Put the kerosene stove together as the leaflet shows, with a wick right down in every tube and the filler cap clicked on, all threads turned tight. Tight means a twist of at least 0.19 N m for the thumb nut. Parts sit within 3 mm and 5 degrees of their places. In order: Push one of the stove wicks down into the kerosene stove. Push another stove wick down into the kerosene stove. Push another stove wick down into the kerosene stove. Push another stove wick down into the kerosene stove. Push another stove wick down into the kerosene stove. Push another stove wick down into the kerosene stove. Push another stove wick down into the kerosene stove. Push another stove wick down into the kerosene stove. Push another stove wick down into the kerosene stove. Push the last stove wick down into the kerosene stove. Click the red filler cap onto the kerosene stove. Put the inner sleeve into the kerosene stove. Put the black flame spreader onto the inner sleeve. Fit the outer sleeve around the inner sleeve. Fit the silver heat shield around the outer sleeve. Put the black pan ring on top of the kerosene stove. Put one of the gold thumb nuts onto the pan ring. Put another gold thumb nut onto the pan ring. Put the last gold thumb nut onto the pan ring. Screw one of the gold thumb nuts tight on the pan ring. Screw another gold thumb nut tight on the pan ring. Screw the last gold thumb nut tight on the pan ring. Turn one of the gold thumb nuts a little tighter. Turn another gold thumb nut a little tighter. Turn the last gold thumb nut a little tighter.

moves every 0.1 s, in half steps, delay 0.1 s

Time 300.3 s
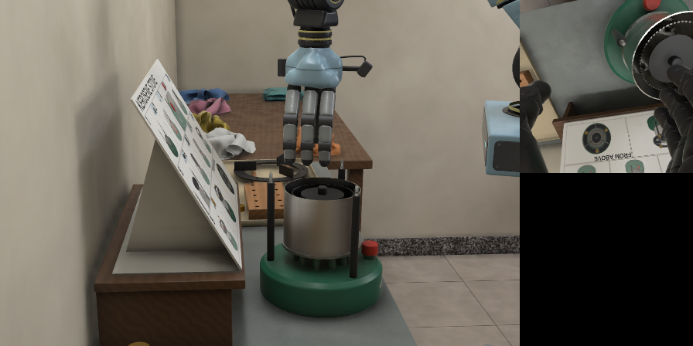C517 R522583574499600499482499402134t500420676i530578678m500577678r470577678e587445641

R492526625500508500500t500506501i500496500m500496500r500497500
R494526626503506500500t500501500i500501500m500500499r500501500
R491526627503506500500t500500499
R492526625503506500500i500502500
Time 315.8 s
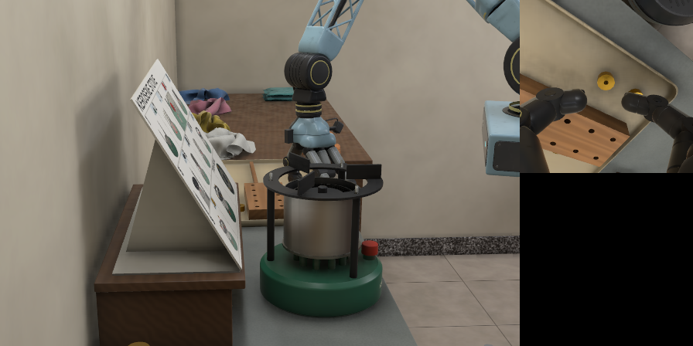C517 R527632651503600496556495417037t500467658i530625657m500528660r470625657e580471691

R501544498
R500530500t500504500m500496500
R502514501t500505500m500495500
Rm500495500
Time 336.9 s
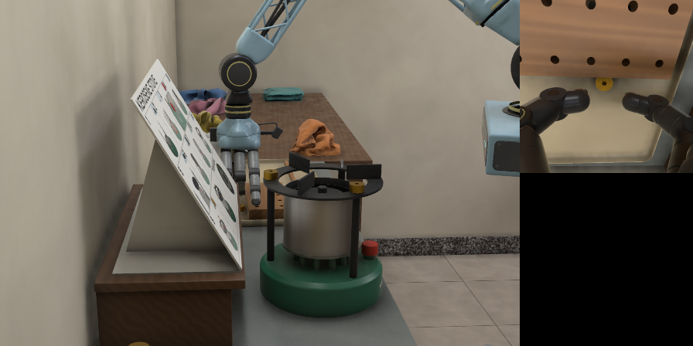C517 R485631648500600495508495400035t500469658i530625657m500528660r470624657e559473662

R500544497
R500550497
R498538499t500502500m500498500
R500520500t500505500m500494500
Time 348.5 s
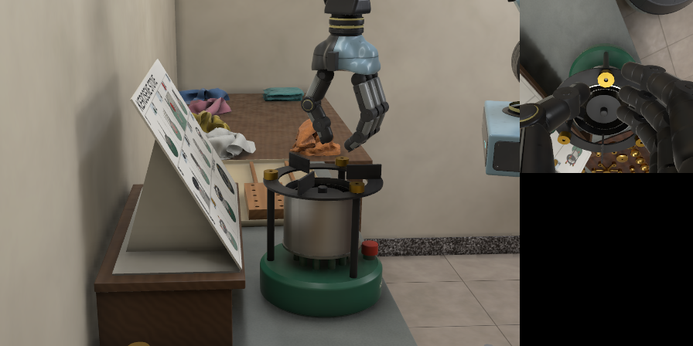C517 R535576563500600500589500454035t500468676i530526678m500526678r470525678e601437628

R502526501i500499500m500499500r500500499
R500536500t500503499i500498499m500498499r500499499
R500538500t500502500i500501500m500501500r500501500
R503532500i500499500m500499500r500500501
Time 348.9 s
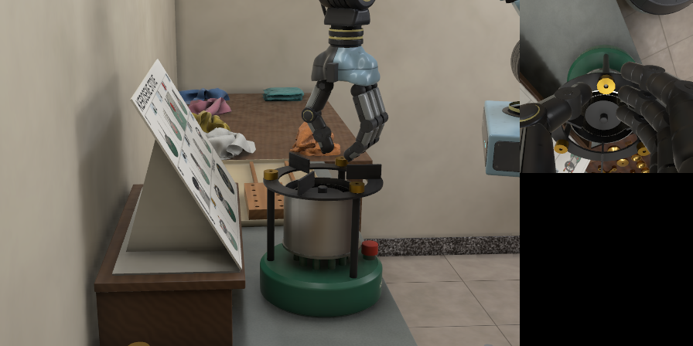C517 R535582563500600500588500453031t500471675i530525677m500524678r470525677e598439627

R503524500t500504499i500498500m500499500r500498500
R502514501t500504499
R500504500t500500501i500502500m500502500r500501500
hold
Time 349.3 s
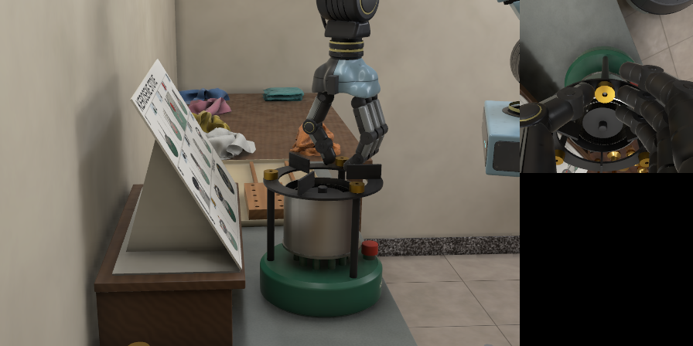C517 R535586563500600500588500453027t500474675i530523678m500524677r470524678e594440627

Rt500497502m500503501
Rt500497501i500501500
R500498500t500498500i500496500m500497500r500496500
R500492500m500496500
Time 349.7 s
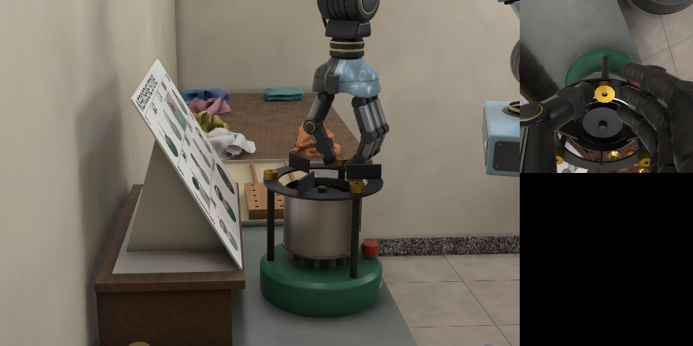C517 R535586563500600500588500453029t500473676i530526678m500526678r470525678e594440627

R498490499t500499500m500495500r500495500
R500494500500504500500i500496500m500496500r500495500
R499500502500528500500i500496500m500495500r500496500
R500500500500564500500i500496500m500496500r500497500
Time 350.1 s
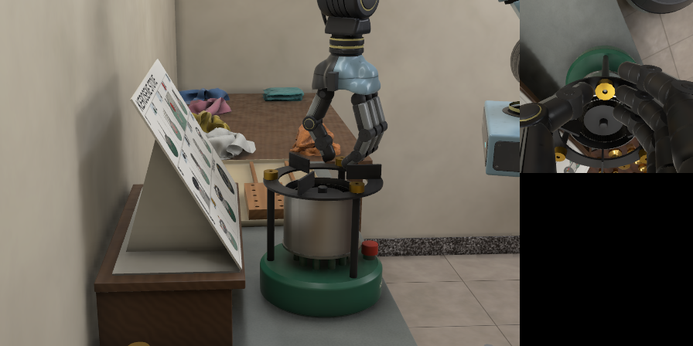C517 R535584563500600500587500450026t500472675i530521678m500521678r470520678e595440627

R501498498500588500500t500501500i500501500m500499500r500501500
R498500499500594500500t500504499i500500499m500499499r500499500
R497500500500592500500t500507498i500499499m500498499r500498499
R499500502500590500500t500508498m500497499r500497499
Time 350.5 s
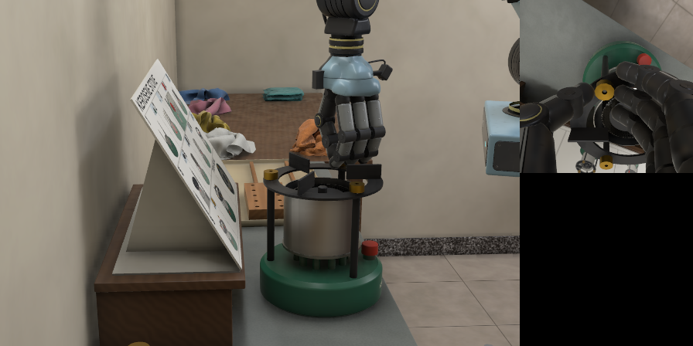C517 R535585563500600500541500409023t500474675i530519677m500520678r470518678e598439622

R502500501500590500500i500497500m500495499r500497499
R500500500500590500500r500497500
R500500500502590501500t500504499i500497500m500494498
R500500500502590501500r500498500
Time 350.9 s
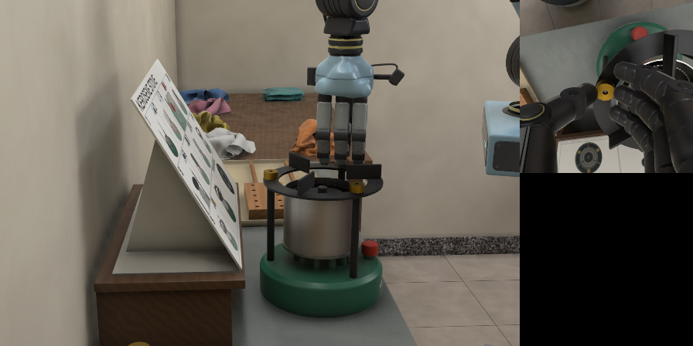C517 R535584563500600500474500403018t500477674i530517677m500519678r470515677e601438618

R500500500500588500500t500505499m500494498r500498499
R499500502500588500500i500499500
R499500502500590500500
R500500500500590500500i500499500m500493498
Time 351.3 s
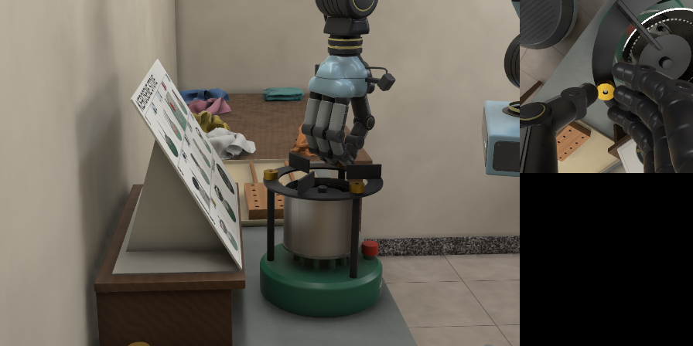C517 R535584563500600500420500440018t500478674i530515677m500519678r470513676e603437614

R500500500500590500500r500499500
R500500500502588501500
R500500500500588503500t500505499
R500500500499590502500i500499500
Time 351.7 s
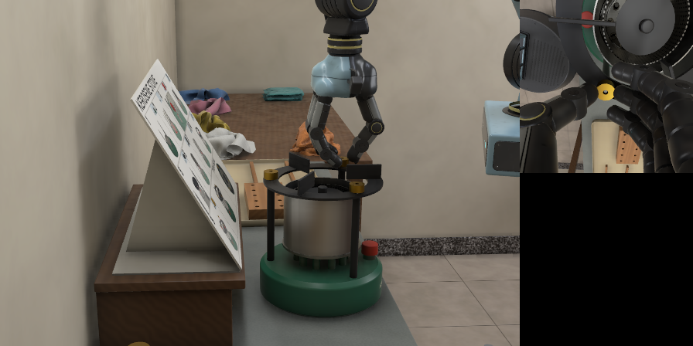C517 R535584563500600500400500502018t500478675i530514677m500519678r470512676e605437610

R502500501500590500500
R500500500500588500500m500492498
R500500500500590500500r500499500
R502500501500590500500
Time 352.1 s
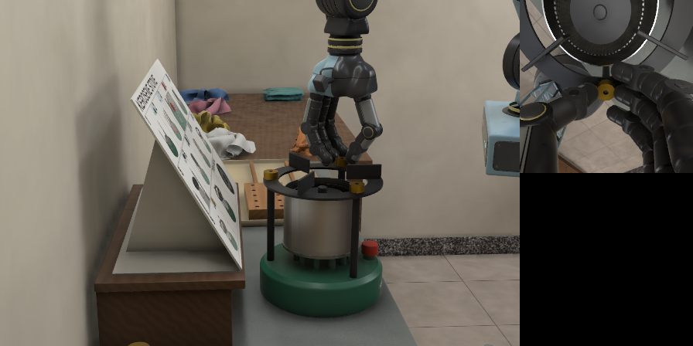C517 R535584563500600500423500564018t500478675i530514677m500519678r470512676e607436607

R502502501502590501500t500505499i500499500m500491497
R502502501502588501500
R500500500500588500500
R500502500500590500500t500506498r500499500
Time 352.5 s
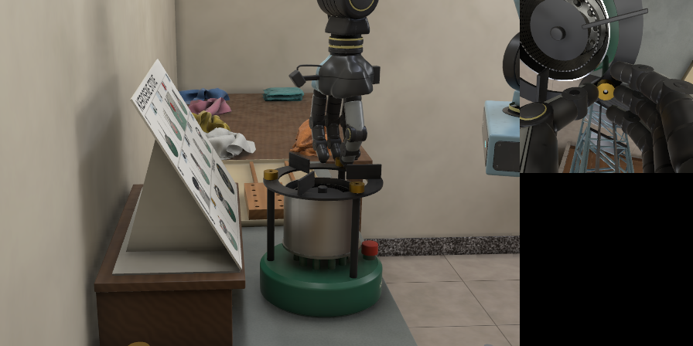C517 R535584564500600500479500598017t500479675i530513677m500519679r470511676e609436604

R503502500502590501500
R503500500502590501500
R500500500500590500500
R500500500500574500500t500503499m500495498
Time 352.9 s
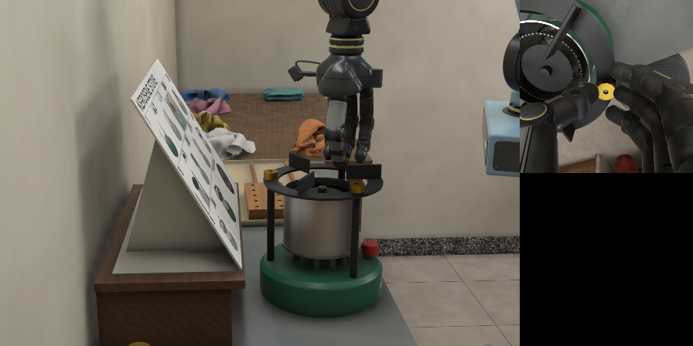C517 R535584563500600500545500589017t500479675i530513677m500519679r470510676e611436601

R500498500500544500500t500501500m500499500
R502496501500518500500t500499500i500501500m500501500r500501500
R502492501500498500500t500499500r500502500
R500492500500474500500t500499500i500502500m500501500
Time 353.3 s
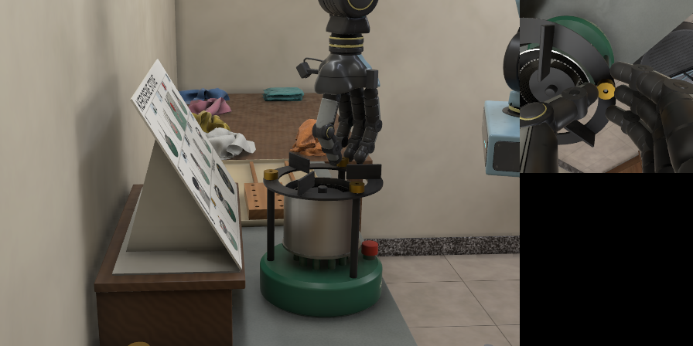C517 R535584564500600500568500573019t500478675i530513677m500520679r470511676e612436600

R500496500500442500500t500498500i500503500m500502500r500503500
R499500502500422500500t500494500i500510501m500505500r500511501
R499500502500414500500t500493500i500511501m500506499r500513501
R499500502500412500500t500495500r500511501
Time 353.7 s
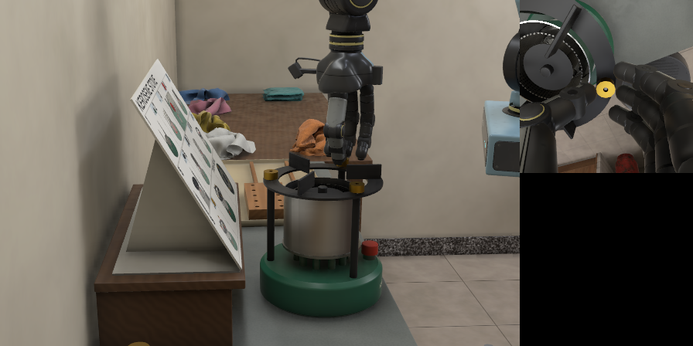C517 R535583564500600500530500595025t500475675i530519677m500523679r470517677e612436602

R500500500500412500500t500498501m500502500r500506501
R500500500500412500500i500502500
R500500500500412500500
R498500499500412500500
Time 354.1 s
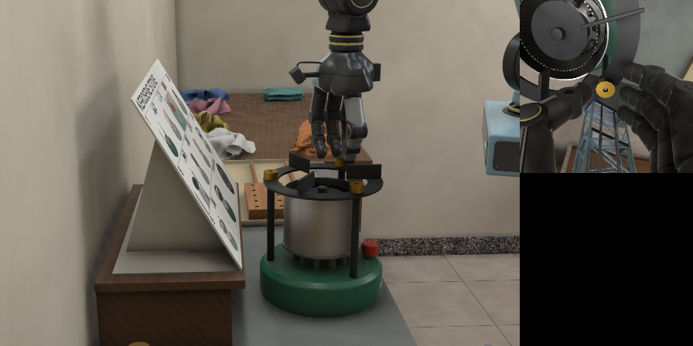C517 R535583564500600500465500594032t500471676i530525678m500526678r470525678e610436604

R498500499500412500500
R500500500498414499500
R500500500500414497500
R500498500500412500500
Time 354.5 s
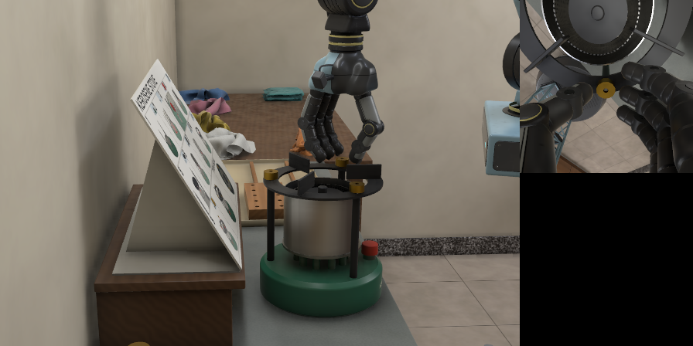C517 R535583563500600500415500553032t500471676i530526678m500526678r470526678e608436607

R500500500500412500500
R502500501500412500500
R500500500500412500500
R501500498500414500500
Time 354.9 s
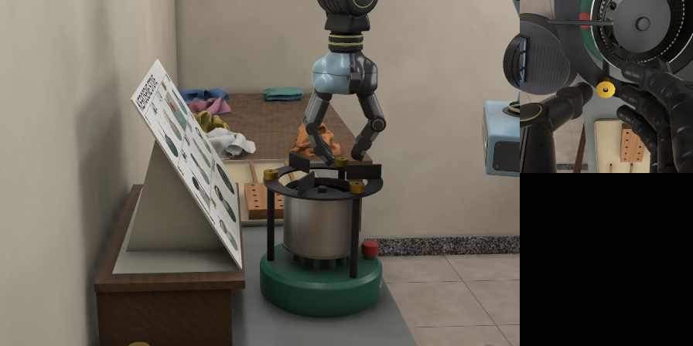C517 R535583563500600500401500490032t500471676i530526678m500526678r470526678e607436610

R500500500500414500500
R500500500500412500500
R500500500501412498500
R500498500501412498500
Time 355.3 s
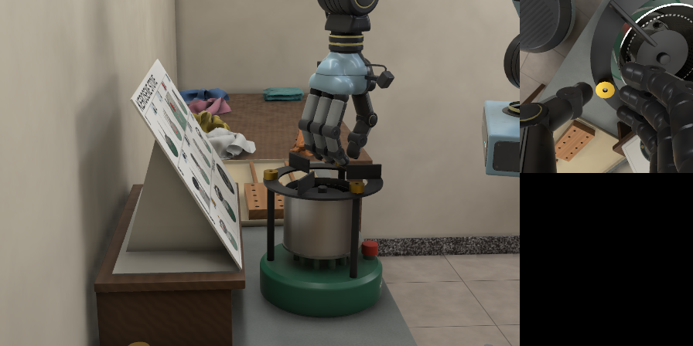C517 R535583563499600500427500431032t500471676i530526678m500526678r470526678e605436613

R500498500498414499500
R502500501498414499500
R502500501500412500500
R500500500500410500500
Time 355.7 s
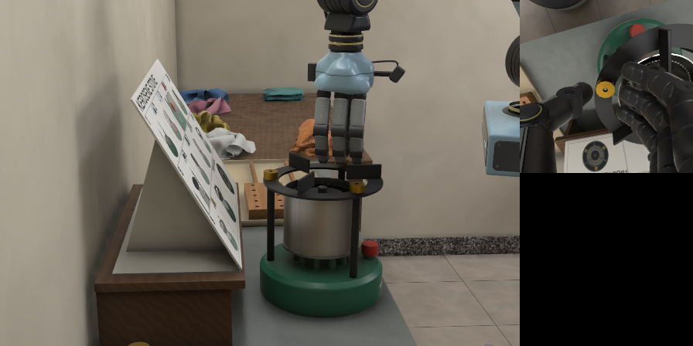C517 R535583563500600500492500400032t500471676i530526678m500526678r470526678e602437617

R502500501500408500500
R502500501500408500500
R500500500500408500500
R500500500500408500500
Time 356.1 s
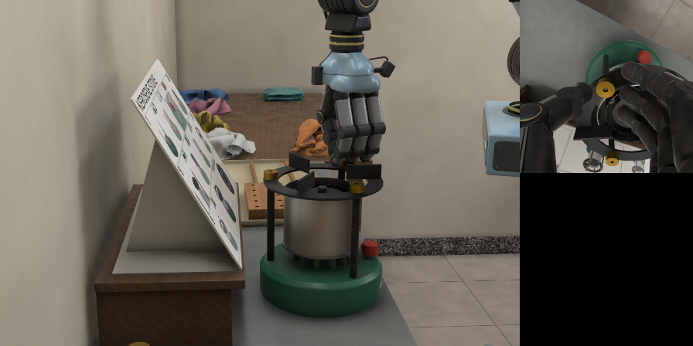C517 R535583563500600500550500413032t500471676i530526678m500526678r470526678e600438621

R502500501500408500500
R502500501500410500500
R500502500500410500500
R500504500500408500500
